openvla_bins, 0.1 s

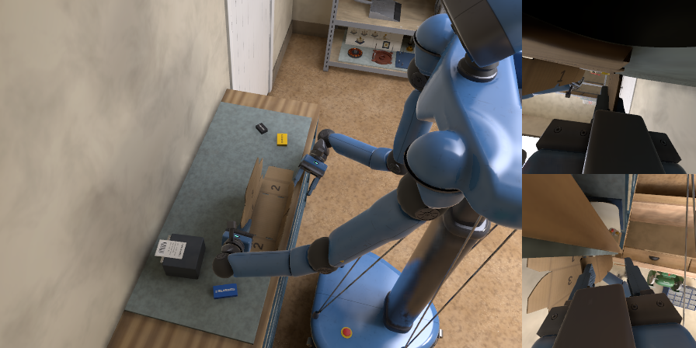R 154 54 1627, -46 86 -21, 87 48 7, 56. L -50 172 1501, 28 -48 83, -95 -24 18, 6. Base. Camera 1336, 0 -62 -78

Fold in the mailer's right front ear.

120 130 123 130 126 125 152 128 128 128 128 128 128 0 128 128 128
